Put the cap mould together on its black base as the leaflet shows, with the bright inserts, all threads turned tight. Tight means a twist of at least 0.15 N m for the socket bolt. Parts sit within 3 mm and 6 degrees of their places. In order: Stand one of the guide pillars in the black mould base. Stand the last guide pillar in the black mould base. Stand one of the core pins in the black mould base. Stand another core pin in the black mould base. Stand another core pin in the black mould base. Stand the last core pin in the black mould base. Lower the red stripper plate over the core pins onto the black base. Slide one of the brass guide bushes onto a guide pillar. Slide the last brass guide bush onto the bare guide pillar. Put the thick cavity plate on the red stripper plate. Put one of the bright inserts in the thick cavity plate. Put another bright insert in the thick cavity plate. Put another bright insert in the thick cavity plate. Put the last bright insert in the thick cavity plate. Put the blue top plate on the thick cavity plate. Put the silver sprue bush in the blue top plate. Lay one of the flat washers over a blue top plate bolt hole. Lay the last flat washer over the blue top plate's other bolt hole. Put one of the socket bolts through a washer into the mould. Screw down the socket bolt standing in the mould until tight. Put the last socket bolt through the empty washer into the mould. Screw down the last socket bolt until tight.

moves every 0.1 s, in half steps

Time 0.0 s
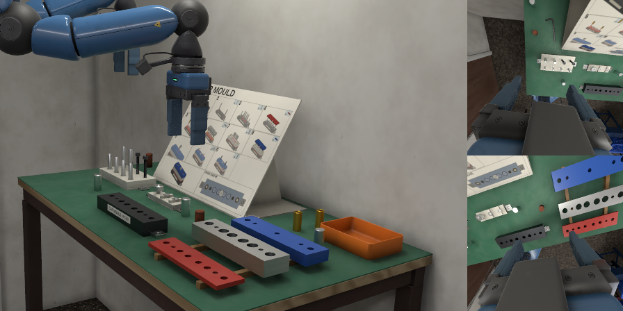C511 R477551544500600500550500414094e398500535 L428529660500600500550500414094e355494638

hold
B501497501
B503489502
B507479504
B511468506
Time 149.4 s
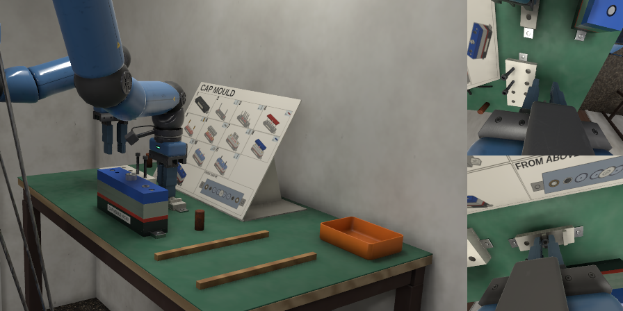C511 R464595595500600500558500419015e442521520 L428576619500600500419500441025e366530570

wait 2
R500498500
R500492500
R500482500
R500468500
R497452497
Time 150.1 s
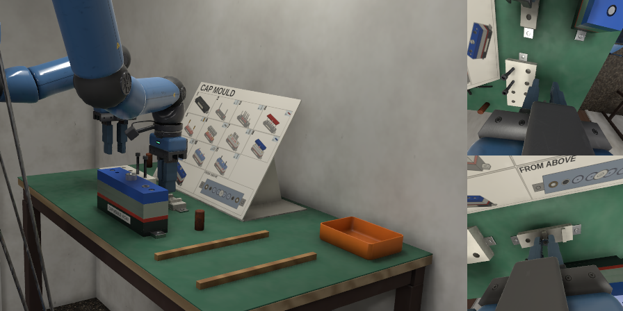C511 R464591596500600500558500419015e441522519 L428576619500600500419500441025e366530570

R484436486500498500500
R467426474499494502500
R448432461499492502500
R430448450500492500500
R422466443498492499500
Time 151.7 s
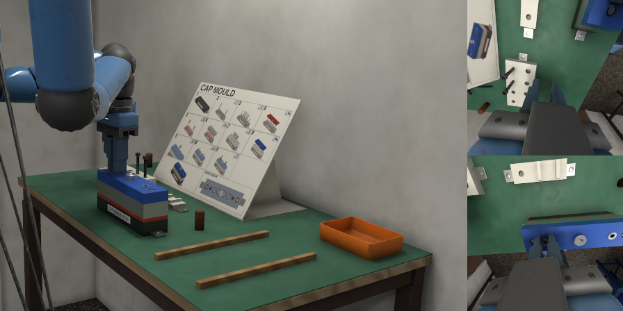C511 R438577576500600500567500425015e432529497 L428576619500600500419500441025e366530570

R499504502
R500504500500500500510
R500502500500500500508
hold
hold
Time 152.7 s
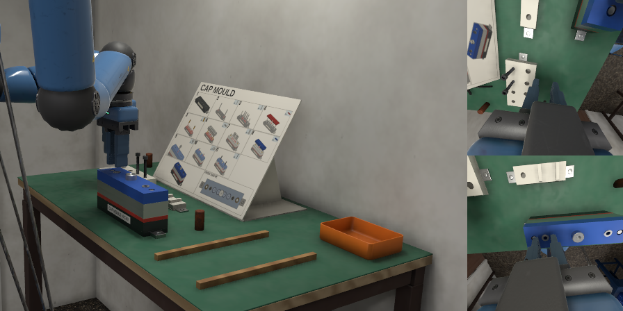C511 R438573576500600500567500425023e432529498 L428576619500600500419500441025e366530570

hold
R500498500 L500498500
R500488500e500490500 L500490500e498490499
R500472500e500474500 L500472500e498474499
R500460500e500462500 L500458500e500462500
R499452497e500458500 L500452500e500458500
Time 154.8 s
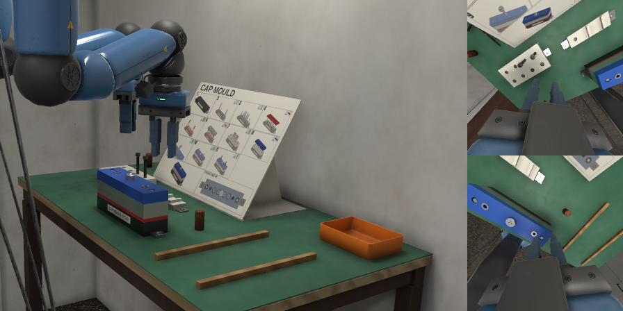C511 R468561548499600500599501486023e429516480 L436563626500600500495500400025e374516576

R582510423499456497500 L522506521500434500500
R584512423499456497500 L525508519502434501500
R584516423498454499500 L523510519502434501500
R582520423498454499500 L523512519501434498500
R581524425501452498500 L521516518501434498500
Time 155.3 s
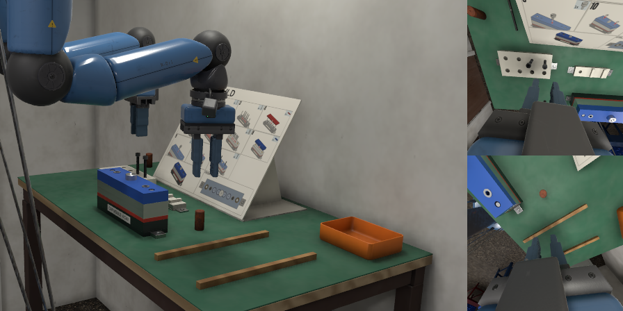C511 R490566527499600500596501529023e426516480 L442566631500600500554500416025e380515581

R578532430499452497500 L519522517500436500500
R562542443499454497500 L516530514500436500500
R544546458499458497500 L513536511500440500500
R525530477499474497500 L506532506500464500500
L501522503501488498500
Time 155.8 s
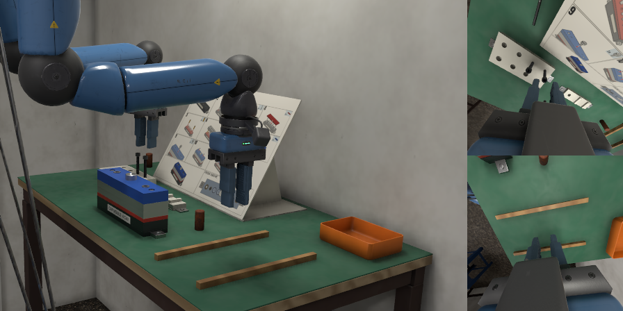C511 R503575515500600500581500559023e429516483 L446575634500600500586500450025e384514584

R500500500 L498512499
hold
hold
hold
hold
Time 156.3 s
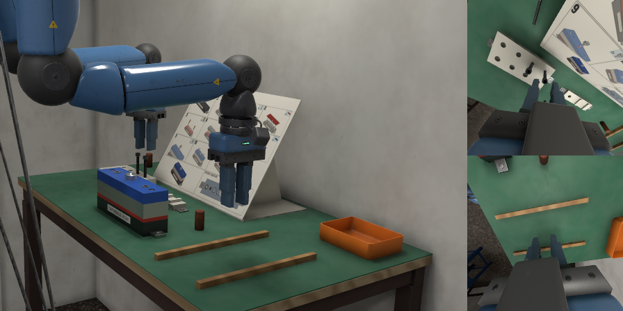C511 R503575516500600500581500559023e429516483 L445576634500600500587500450025e383514583

L500512500
R500500500 L500526500
L500528500
L498522499
L500516500
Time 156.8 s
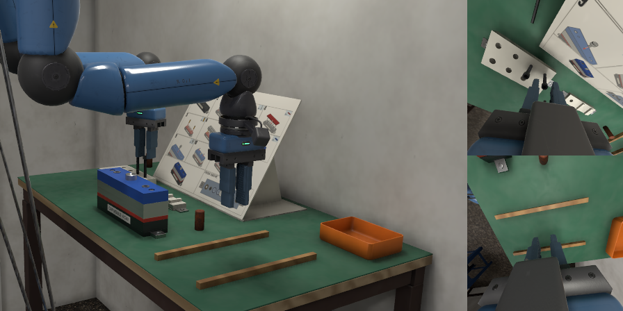C511 R503575516500600500581500559023e430516483 L445582634500600500586500450025e383514584

L500510500499500502474
L500504500
hold
hold
hold
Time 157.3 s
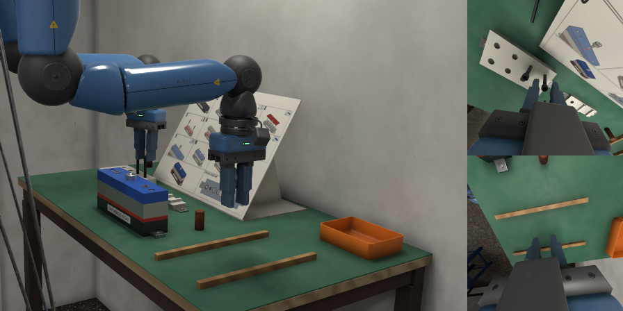C511 R503575516500600500581500559023e430516483 L445583634499600500586500450018e384514584

hold
hold
hold
L500498500
L500494500
L500488500
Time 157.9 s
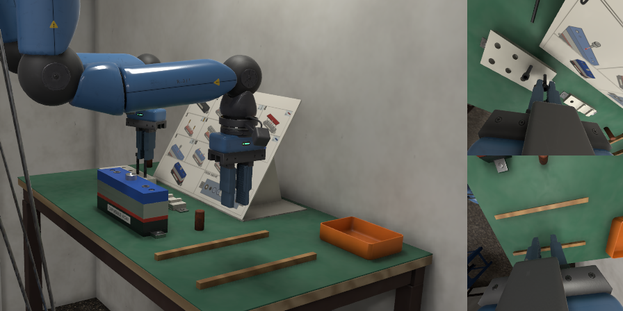C511 R503575516500600500581500559023e430516483 L445582634499600500586500450012e384514584

L500478500
L500468500
L500456500
L499446496500496500500
L504440472500478500500
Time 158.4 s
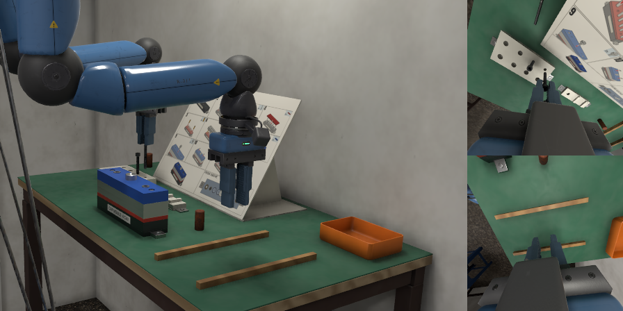C511 R503575516500600500581500559023e430516483 L445570633500600500588500453012e383514583

L508440446500458500500
L514450422500448500500
L516462406500446500500
L517470398500448500500
L517476396498450499500
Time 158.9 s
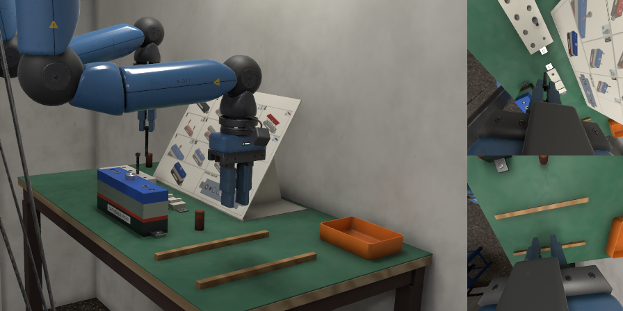C511 R503575516500600500581500559023e430516483 L450559609500600501600500499012e379515577

L517482396498450499500
L517484396498450499500
L518488394498452499500
L518490394498452499500
L518492394498450499500
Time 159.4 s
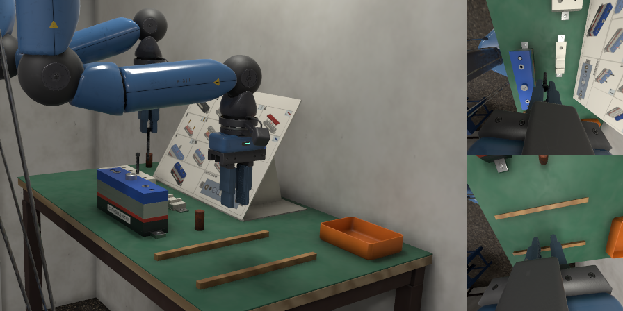C511 R503575516500600500581500559023e430516483 L454555581500600501590500544012e377516572

L518494394498450499500
L517500391498448499500
L517504396498444499500
L516512410498444499500
L512520430498448499500
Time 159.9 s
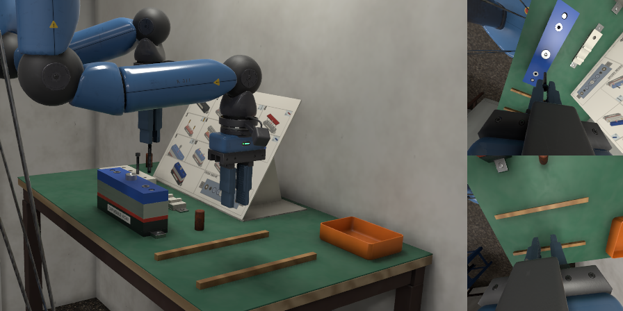C511 R503575516500600500581500559023e430516483 L458556555500600501558500582012e381515569

L508522460498466499500
L503518486
L501512498
hold
hold
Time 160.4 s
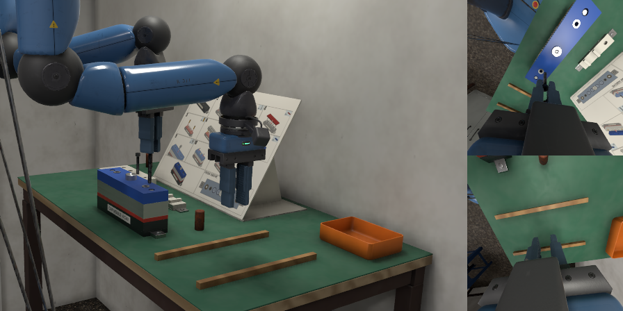C511 R503575516500600500581500559023e430516483 L459560551500600500549500587012e382515568

hold
L496500492
L492500487
L492500487
L494500492
